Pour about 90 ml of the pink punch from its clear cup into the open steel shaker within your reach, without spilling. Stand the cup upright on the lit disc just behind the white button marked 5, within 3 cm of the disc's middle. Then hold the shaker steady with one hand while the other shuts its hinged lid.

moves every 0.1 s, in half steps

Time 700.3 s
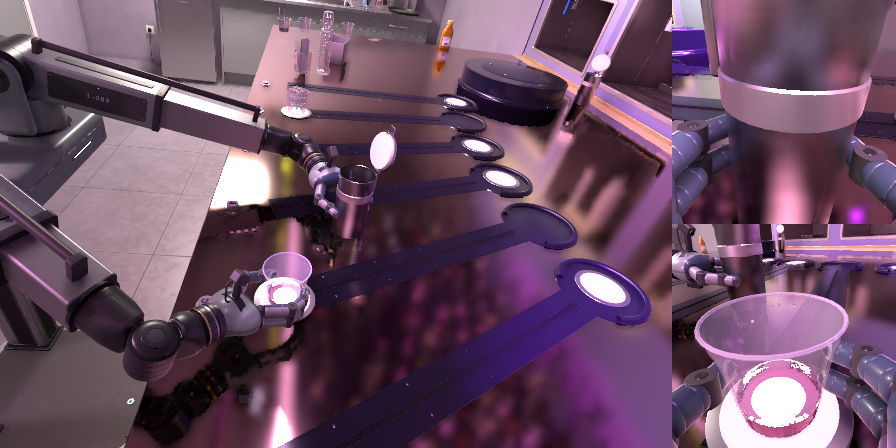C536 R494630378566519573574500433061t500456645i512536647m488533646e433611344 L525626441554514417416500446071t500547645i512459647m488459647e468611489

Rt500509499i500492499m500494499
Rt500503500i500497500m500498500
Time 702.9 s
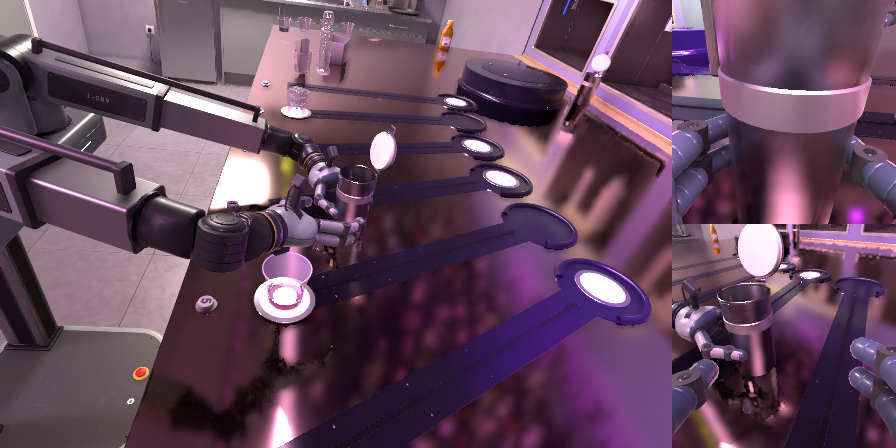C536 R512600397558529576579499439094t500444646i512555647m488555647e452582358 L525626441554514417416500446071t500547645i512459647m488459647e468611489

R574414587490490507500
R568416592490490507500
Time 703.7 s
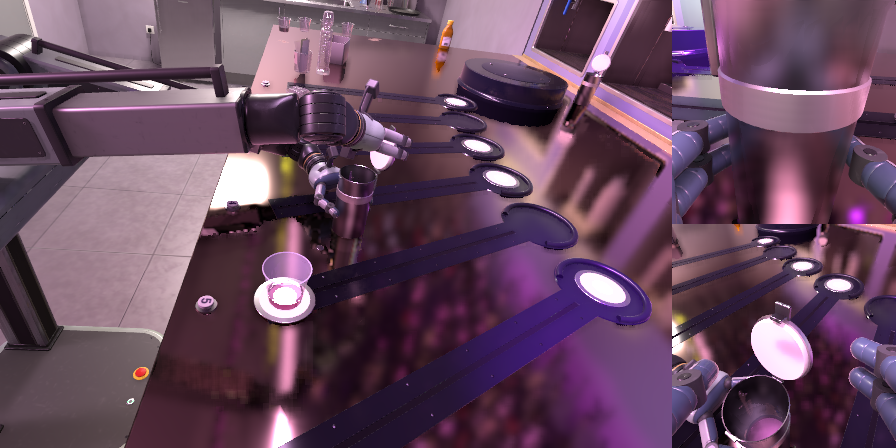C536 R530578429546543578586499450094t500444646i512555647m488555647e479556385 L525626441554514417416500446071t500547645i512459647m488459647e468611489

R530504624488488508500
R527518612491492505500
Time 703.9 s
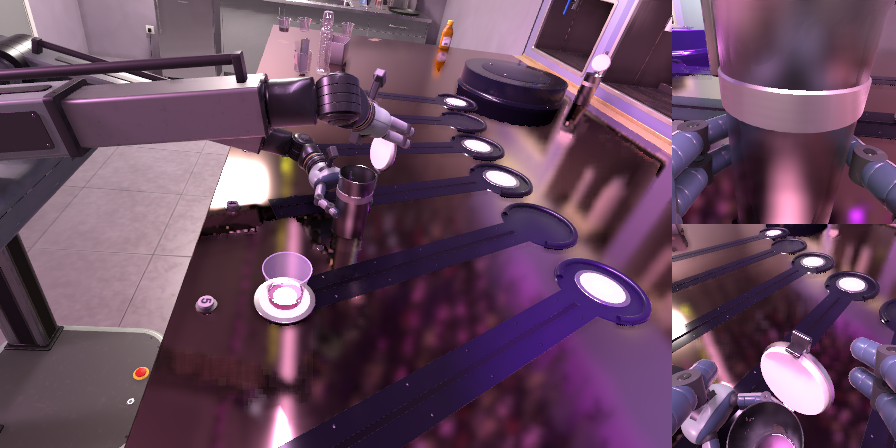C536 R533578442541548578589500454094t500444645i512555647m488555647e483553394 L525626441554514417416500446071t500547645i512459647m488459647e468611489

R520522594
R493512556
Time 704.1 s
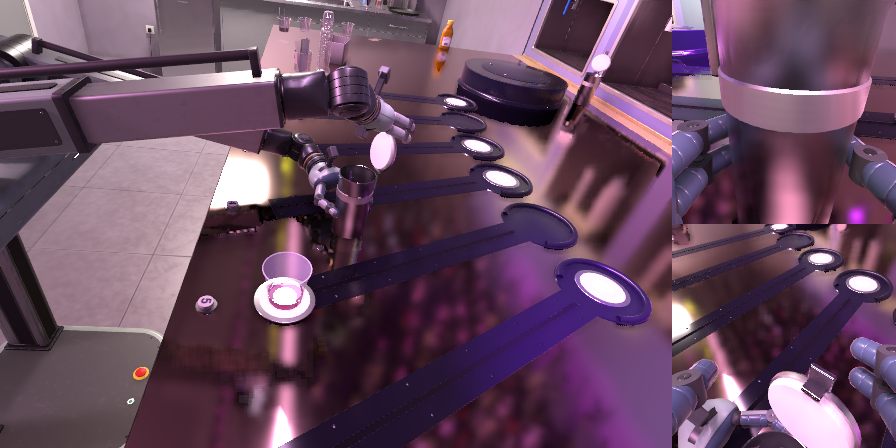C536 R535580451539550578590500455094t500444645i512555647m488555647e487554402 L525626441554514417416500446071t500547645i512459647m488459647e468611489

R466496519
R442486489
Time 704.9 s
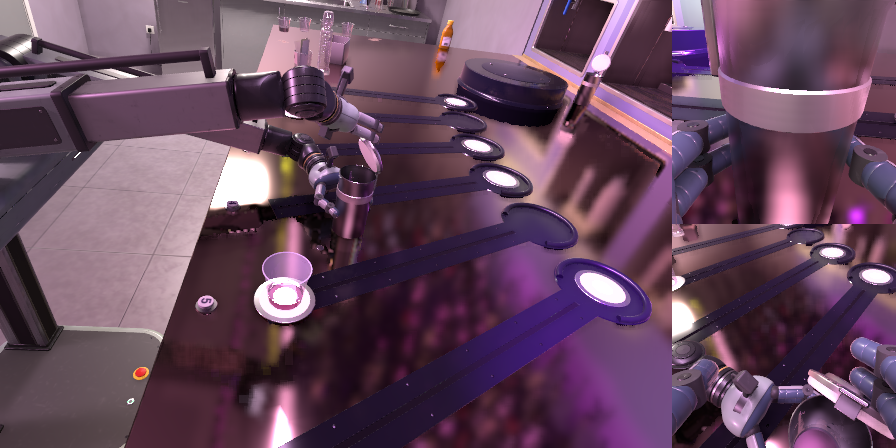C536 R517582447539550578589500455095t500444645i512555647m488556647e469556399 L525626441554514417416500446071t500547645i512459647m488459647e468611489

R450548479
R459554483
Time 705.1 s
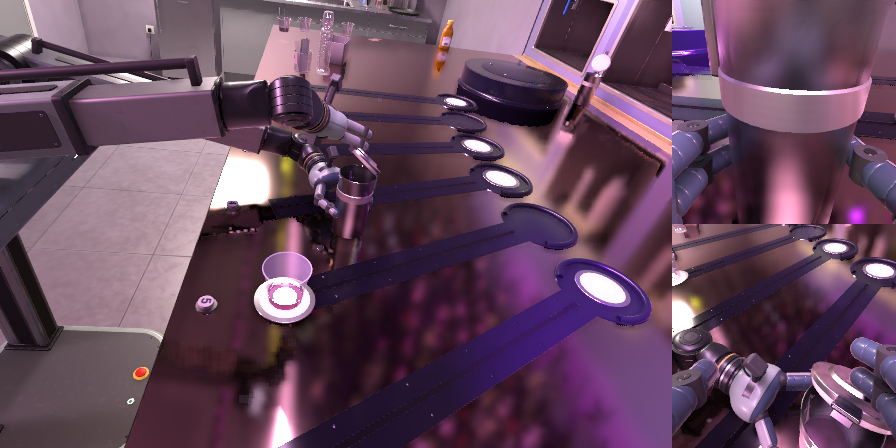C536 R514585446539550578589500455095t500444645i512555647m488556647e464560397 L525626441554514417416500446071t500547645i512459647m488459647e468611489

R468552486
R478546491
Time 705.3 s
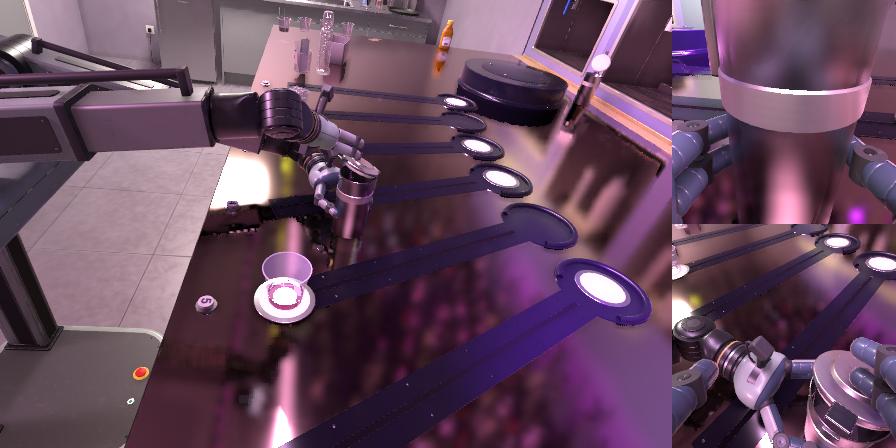C536 R510589445539550578589500455095t500444645i512555647m488556647e461563396 L525626441554514417416500446071t500547645i512459647m488459647e468611489

R486538494
R492526497
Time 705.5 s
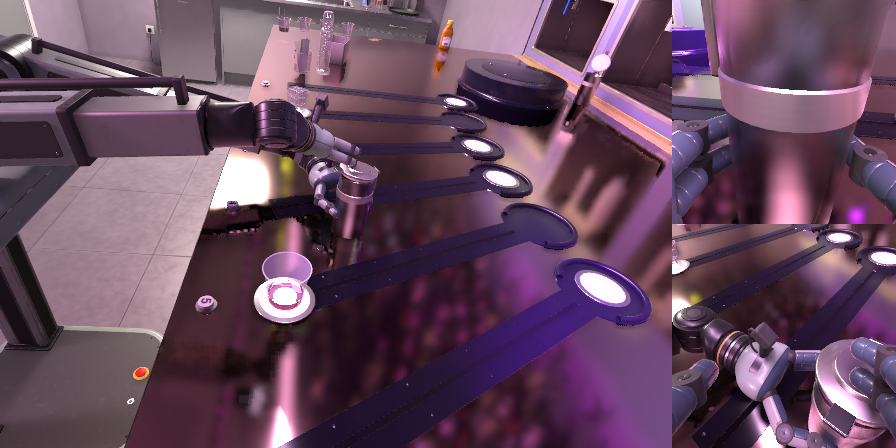C536 R508594444539550578589500455095t500444646i512555647m488556647e460566395 L525626441554514417416500446071t500547645i512459647m488459647e468611489

R496518498
R499512499
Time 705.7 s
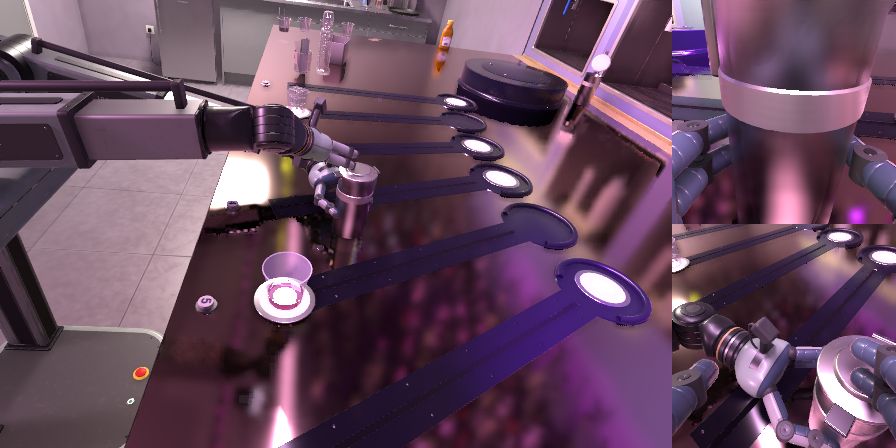C536 R508595444539549578590499456095t500444645i512555647m488556646e459568395 L525626441554514417416500446071t500547645i512459647m488459647e468611489

hold
hold
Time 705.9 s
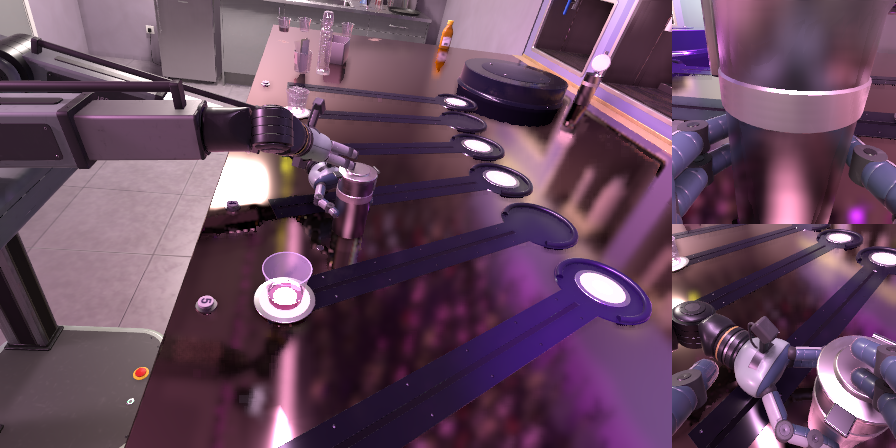C536 R508595444540549578590498456095t500444645i512555647m488556646e459568395 L525626441554514417416500446071t500547645i512459647m488459647e468611489

Rm500499501
hold
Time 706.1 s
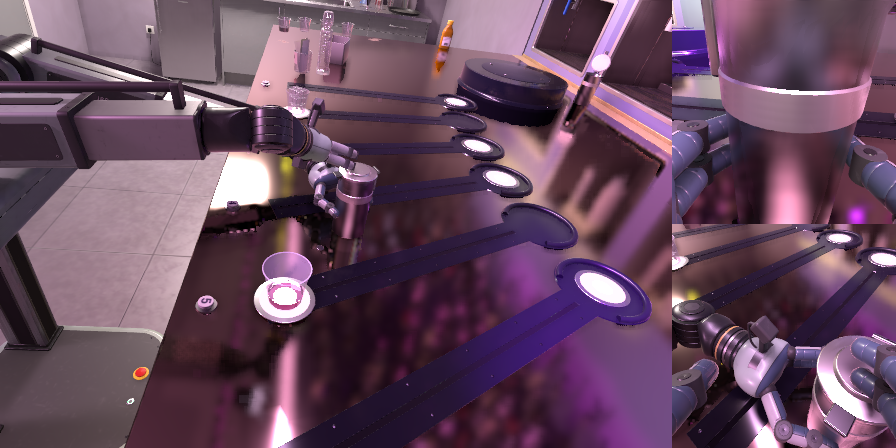C536 R508595444540549578590497456095t500444646i512555647m488556646e459568395 L525626441554514417416500446071t500547645i512459647m488459647e468611489

hold
R501502499 Lt500494500i500505499m500505499
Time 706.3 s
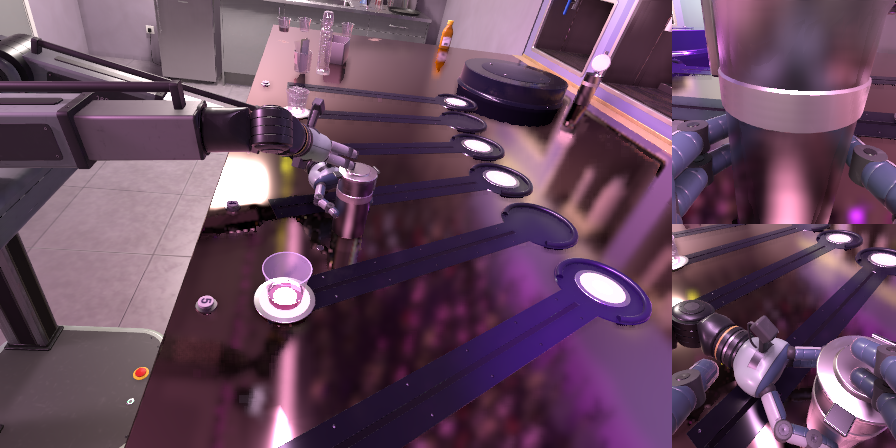C536 R508595444540549578590497456095t500444646i512555647m488556647e459568395 L525626441554514417416500446071t500547645i512459647m488459647e468611489

R501494499m500499500 Lt500501500i500501500m500500501
R499478496 Lt500502500i500498500m500498500
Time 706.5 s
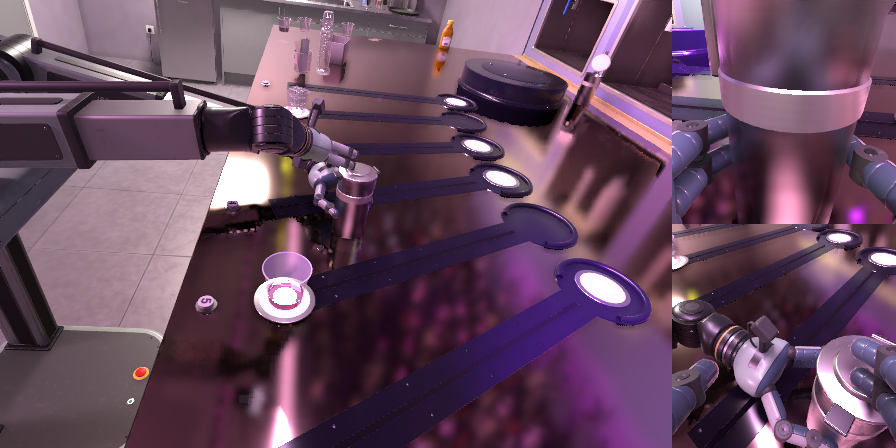C536 R508595443540549577590498456095t500444646i512555647m488556647e459568395 L525626441554514417416500446072t500547645i512458647m488459647e468611489

R495460489 Lt500504500i500496500m500496500
R489444477 Lt500507500i500489500m500489499
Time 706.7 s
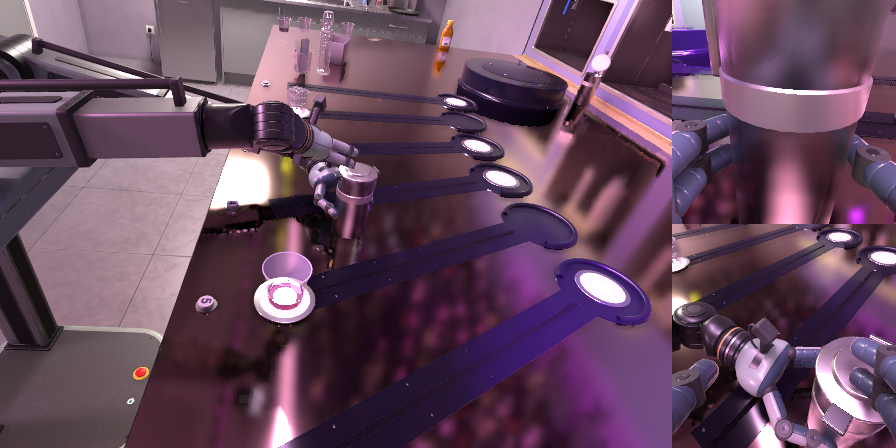C536 R508593443539550577590499456094t500444646i512555647m488555647e459565395 L525626441554514417416500446075t500550645i512457647m488457647e468611489

R481440466 L499498501t500501500i500496500m500496500
R477442456 L496498504t500504500i500493500m500492500
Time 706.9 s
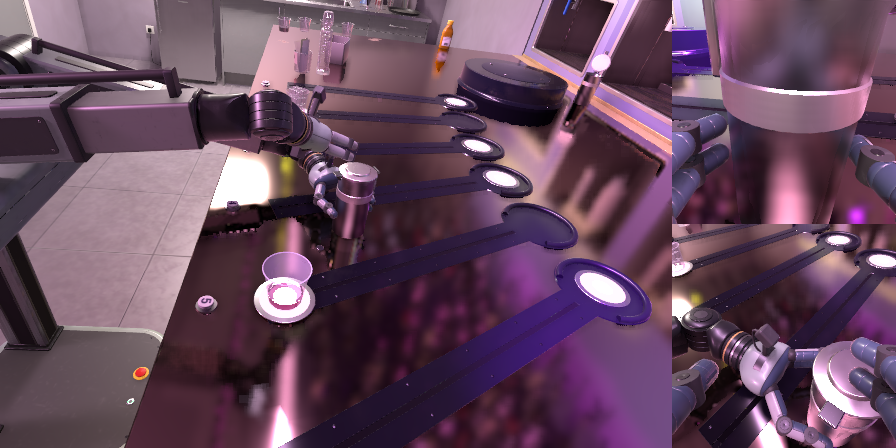C536 R507589441539550577590499455094t500444646i512555647m488555647e458561393 L525625441554514417416500446083t500553645i512452647m488452647e468611489

R474448453 L491496511i500495500m500494500
R476458454 L482490525t500504500i500494500m500494500
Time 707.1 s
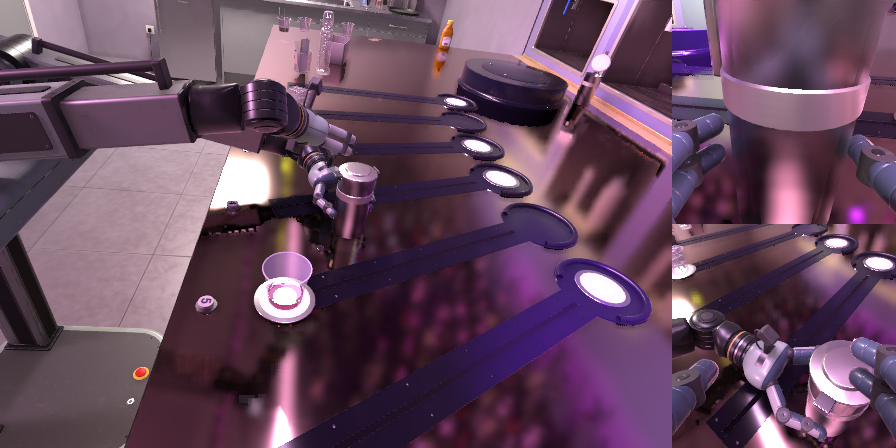C536 R505584437539550577589500455094t500444646i512555647m488555647e456558389 L525625441554514417416500446088t500554645i512449647m488448647e468611489

R478466460 L475486540t500503500i500496500m500496500
R482476470 L468478553t500504500i500495500m500495500
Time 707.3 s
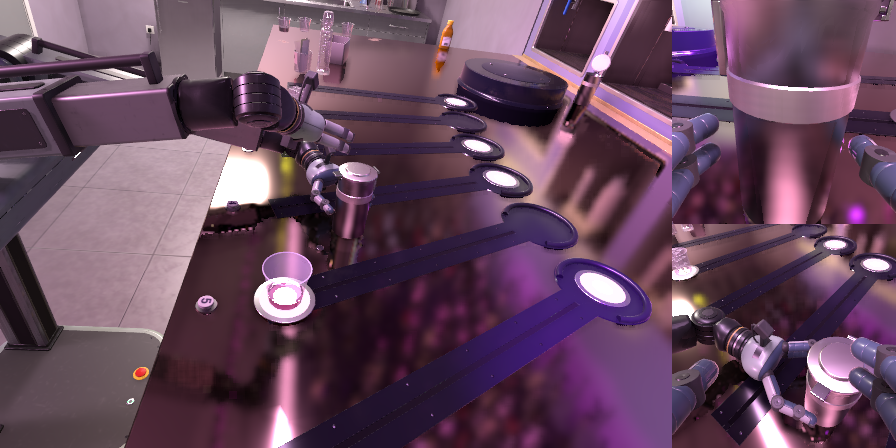C536 R503581434539550577589500455094t500444645i512555647m488555647e455556387 L524625443554514417416500446092t500555645i512446647m488446647e466610492

R489484480 L462474558t500504500
R495492489 L457466565t500505500i500495500m500495500
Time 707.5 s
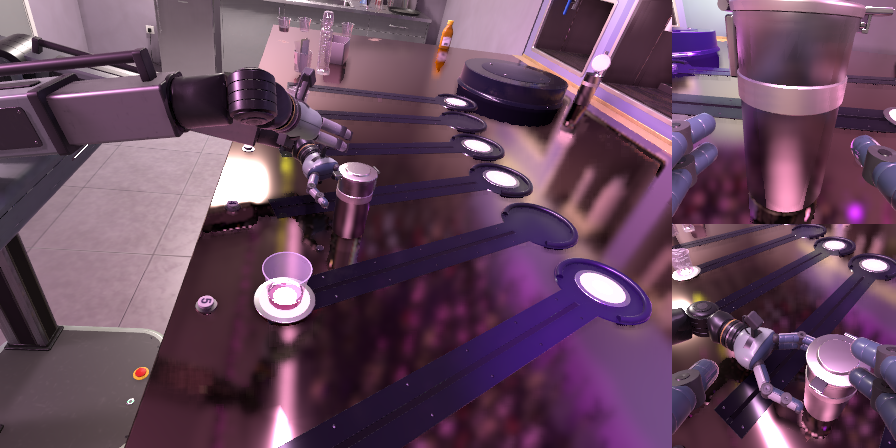C536 R502580431539550578589500455094t500444646i512555647m488555647e454554385 L521623448554514417416500446097t500557645i512444647m488444647e463608496

L454462568t500504500i500495500m500496500
L457458568t500504500m500496500
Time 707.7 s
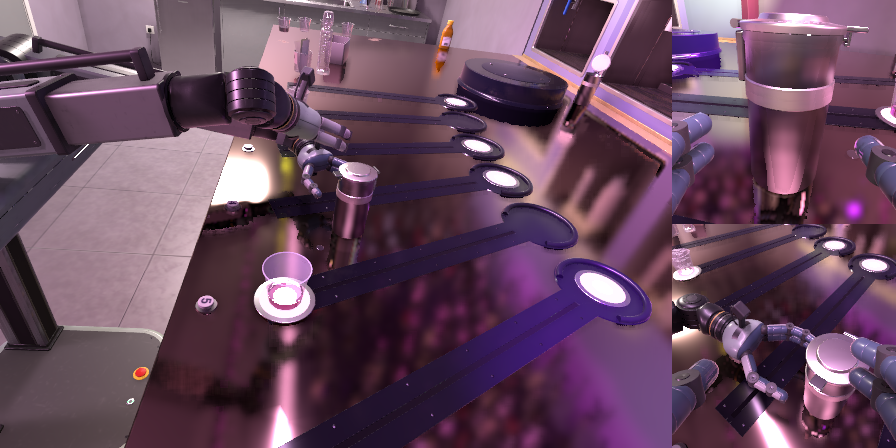C536 R502579430539550578590500455094t500444646i512555647m488555647e453554384 L516620454554514417416500446103t500561645i512440647m488440647e460606500

L462460561t500503500i500497500m500497500
L471468547
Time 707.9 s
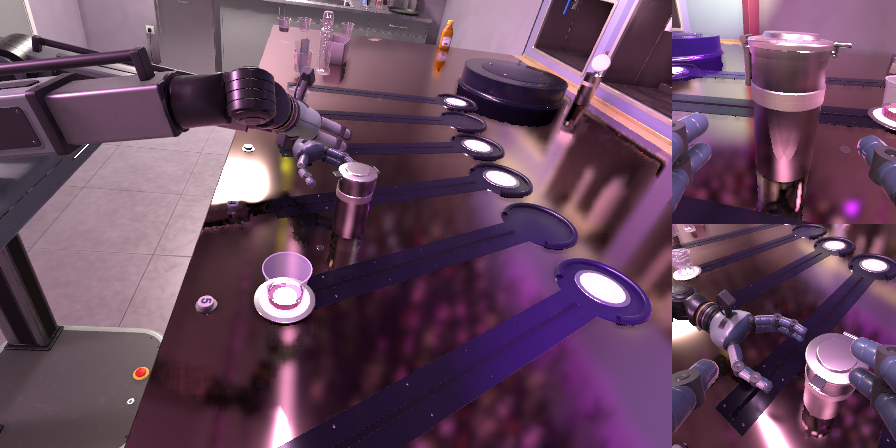C536 R502579430539550578590500455094t500444645i512555647m488555647e454554384 L513616460554514417416500446107t500563645i512438647m488439647e456603504

L479478533
L488486517
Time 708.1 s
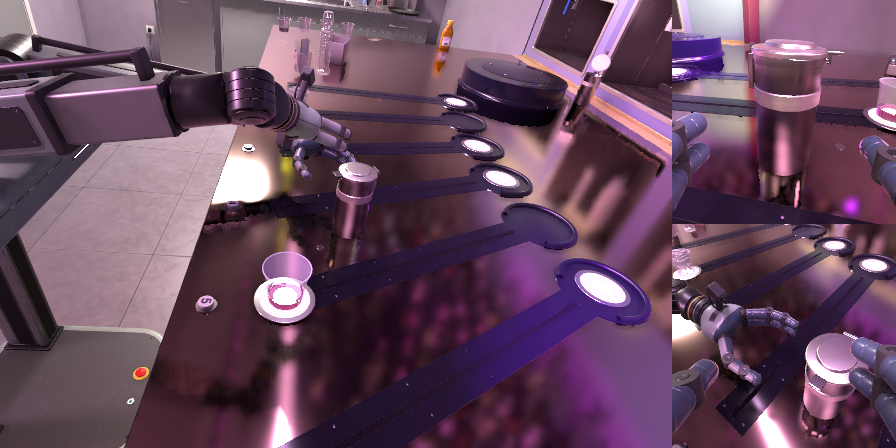C536 R502579430539550578590500455094t500444646i512555647m488555647e454554384 L511615463554514417416500446109t500564645i512438647m488438647e455601507

hold
hold
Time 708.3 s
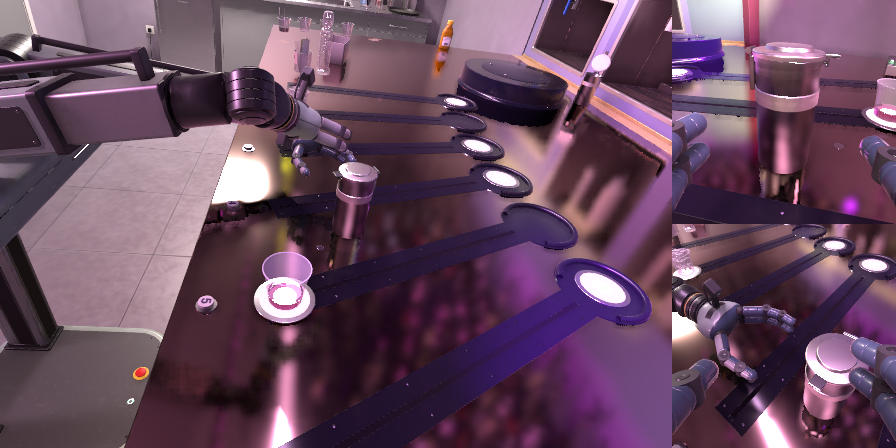C536 R502579430539550578590500455094t500444646i512555647m488555647e454554384 L510614464554514417416500446109t500564645i512438647m488438647e454601508

hold
hold
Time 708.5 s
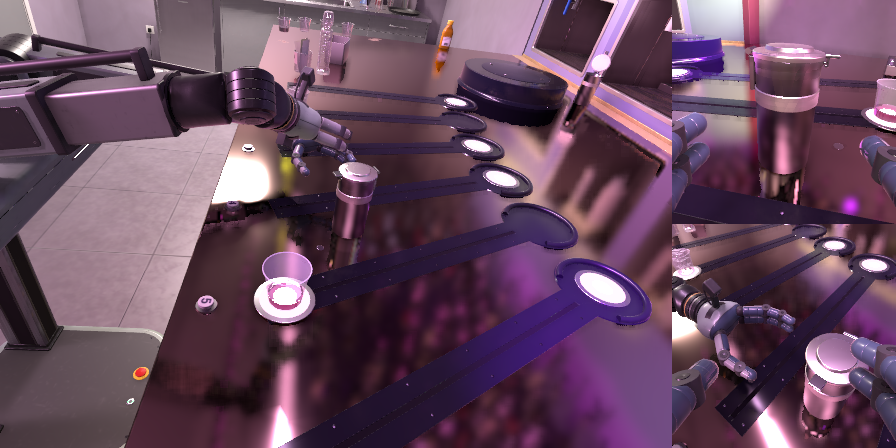C536 R502579430539550578590500455094t500444645i512555647m488555647e454554384 L510614464554514417416500446109t500564645i512438647m488438647e454601508

hold
hold
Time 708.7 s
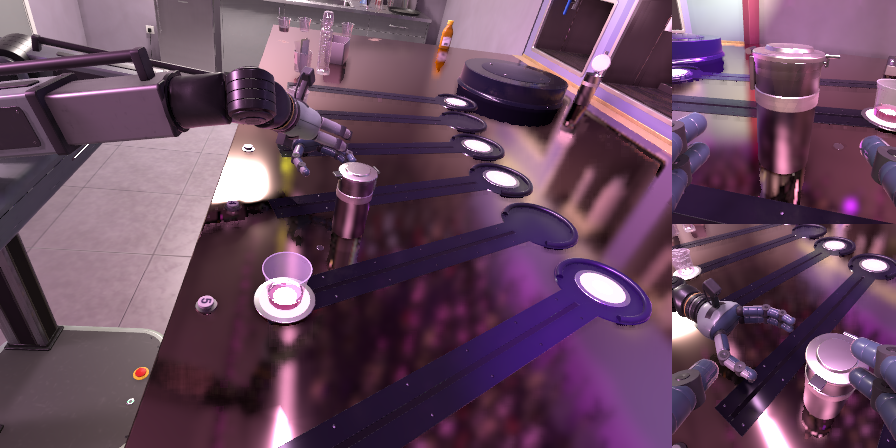C536 R502579430539550578590500455094t500444646i512555647m488555647e454554384 L510614464554514417416500446109t500564645i512438647m488438647e454601508

hold
hold
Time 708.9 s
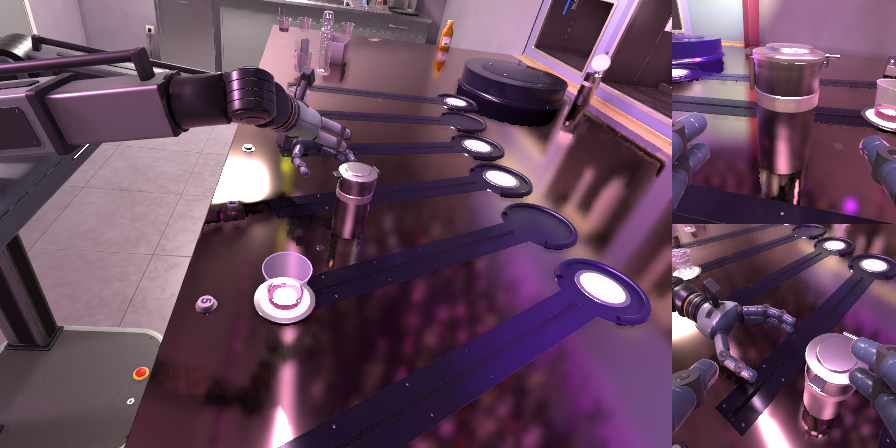C536 R502579430539550578590500455094t500444646i512555647m488555647e454554384 L510614464554514417416500446109t500564645i512438647m488438647e454601508

hold
hold
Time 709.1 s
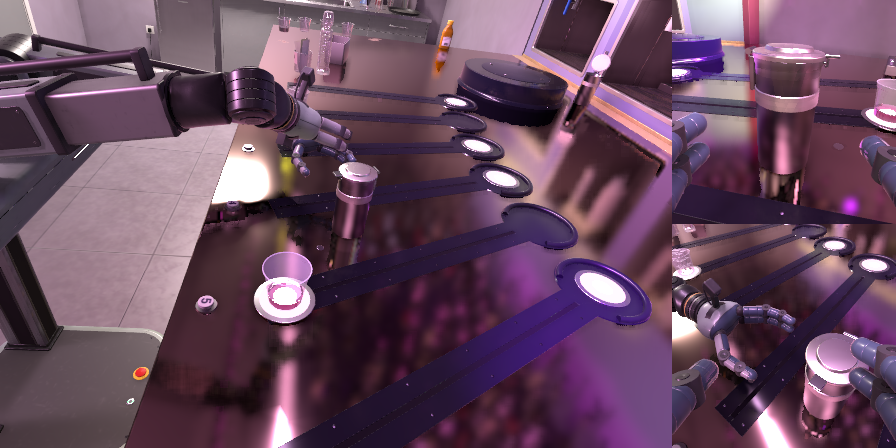C536 R502579430539550578590500455094t500444645i512555647m488555647e454554384 L510614464554514417416500446109t500564645i512438647m488438647e454601508

hold
hold
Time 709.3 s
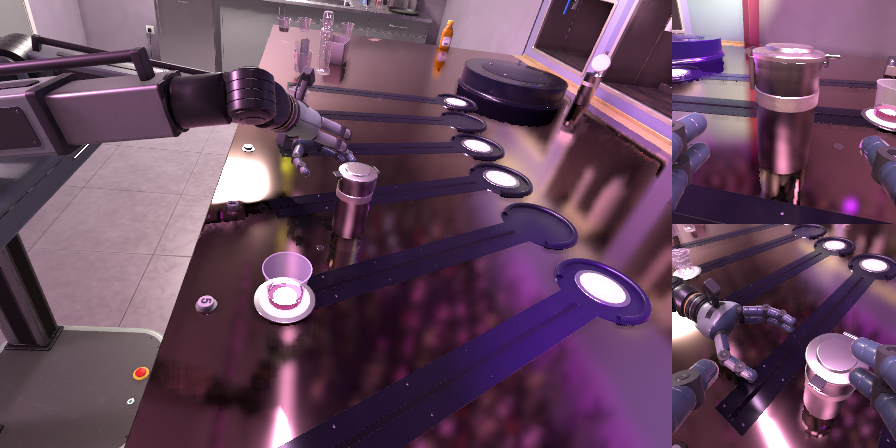C536 R502579430539550578590500455094t500444646i512555647m488555647e454554384 L510614464554514417416500446109t500564645i512438647m488438647e454601508

hold
hold
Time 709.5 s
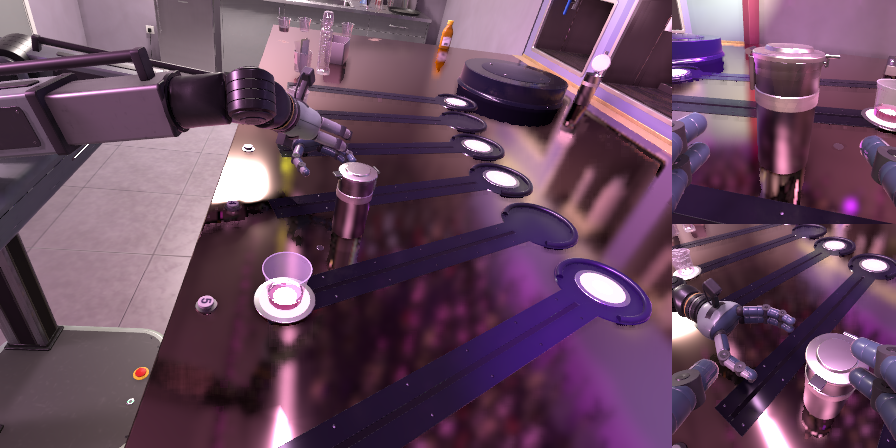C536 R502579430539550578590500455094t500444646i512555647m488555647e454554384 L510614464554514417416500446109t500564645i512438647m488438647e454601508

hold
hold
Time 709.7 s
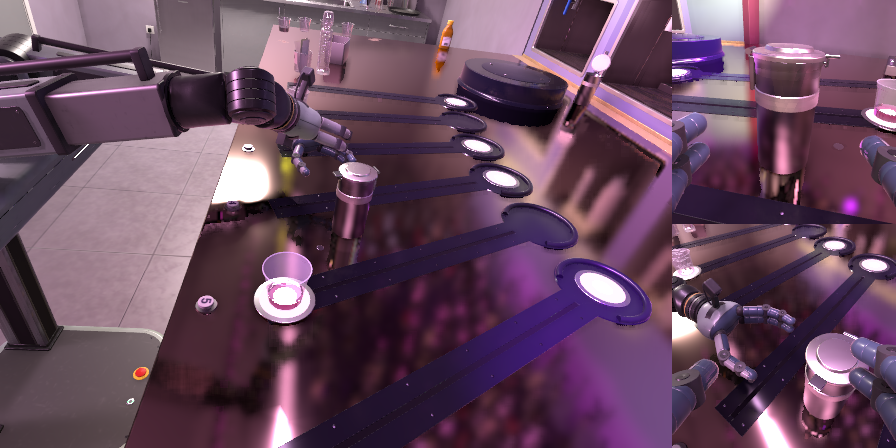C536 R502579430539550578590500455094t500444646i512555647m488555647e454554384 L510614464554514417416500446109t500564645i512438647m488438647e454601508

done
